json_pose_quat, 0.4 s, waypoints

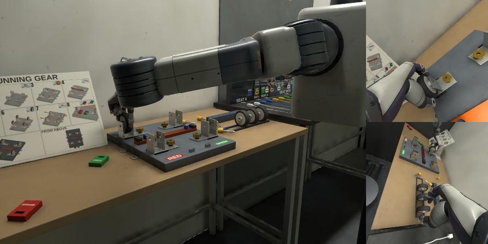R 369 -355 1001, 0 0 -100, 58 82 0, 40, tips 15 19 124, 24 74 126, 6 74 125, -10 40 66, -22 39 59. L 670 247 905, 0 0 -100, -97 23 0, 66, tips 15 -5 125, 24 -85 125, 6 -88 125, -10 -43 56, -22 -41 51. Base. Camera -167 830 1164, 66 -70 -25, -73 -68 -2
{"right": {"position": [0.369, -0.355, 1.001], "rotation": [0.000, 0.302, 0.953, 0.000], "gripper": 0.040, "thumb": [0.015, 0.019, 0.124], "index": [0.024, 0.074, 0.126], "middle": [0.006, 0.074, 0.125], "ring": [-0.010, 0.040, 0.066], "little": [-0.022, 0.039, 0.059]}, "left": {"position": [0.670, 0.247, 0.905], "rotation": [0.001, -0.620, 0.785, -0.002], "gripper": 0.066, "thumb": [0.015, -0.005, 0.125], "index": [0.024, -0.085, 0.125], "middle": [0.006, -0.088, 0.125], "ring": [-0.010, -0.043, 0.056], "little": [-0.022, -0.041, 0.051]}, "base": [0.000, 0.000, 0.000]}

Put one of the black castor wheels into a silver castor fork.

{"right": {"thumb": [0.014, 0.019, 0.124], "middle": [0.006, 0.075, 0.125], "little": [-0.021, 0.039, 0.059]}, "left": {"position": [0.670, 0.247, 0.895], "gripper": 0.051, "thumb": [0.014, -0.022, 0.124], "index": [0.023, -0.078, 0.125], "middle": [0.008, -0.077, 0.123], "ring": [-0.011, -0.042, 0.056], "little": [-0.021, -0.041, 0.052]}}
